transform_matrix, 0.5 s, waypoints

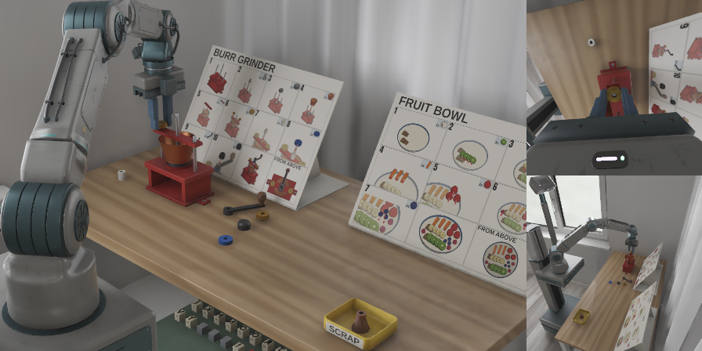R 596 380 159, 0 0 -100, 100 -5 0, 25. Camera -545 -1069 858, 65 64 -41, 70 -71 1
matrix: 0.054 0.999 0.001 0.596 0.999 -0.054 -0.001 0.380 -0.001 0.002 -1.000 0.159; gripper: 0.025

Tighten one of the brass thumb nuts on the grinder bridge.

matrix: 0.067 0.998 0.004 0.596 0.998 -0.067 0.000 0.382 0.001 0.004 -1.000 0.159; gripper: 0.037
